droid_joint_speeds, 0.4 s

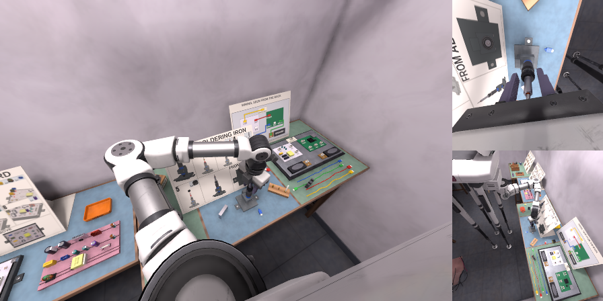R joints -28 92 92 131 90 87 143, 529 -218 138, 0 1 -100, -91 -41 0, 38. Torso joints 671. Base. Camera 247 -24 684, 67 -21 -71, -30 -95 0

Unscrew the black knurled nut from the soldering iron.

[0.00, 0.00, 0.00, 0.00, 0.00, -0.01, 0.30, 1.00, -0.001, 0.000, 0.000, 0.000]
